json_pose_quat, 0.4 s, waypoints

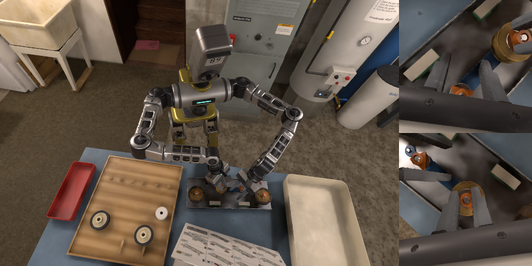R 493 8 79, 35 25 -90, 59 -81 0, 18. L 530 70 43, 21 -56 -80, -93 -36 0, 42. Base. Camera 776 -221 1014, -53 17 -83, 23 97 5
{"right": {"position": [0.493, 0.008, 0.079], "rotation": [0.067, -0.928, -0.300, -0.209], "gripper": 0.018}, "left": {"position": [0.530, 0.070, 0.043], "rotation": [0.179, 0.783, -0.537, 0.259], "gripper": 0.042}, "base": [0.000, 0.000, 0.000]}

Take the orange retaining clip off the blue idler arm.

{"right": {"position": [0.491, 0.010, 0.099], "rotation": [0.065, -0.931, -0.292, -0.209], "gripper": 0.000}, "left": {"position": [0.530, 0.068, 0.034], "rotation": [0.174, 0.784, -0.538, 0.257]}}
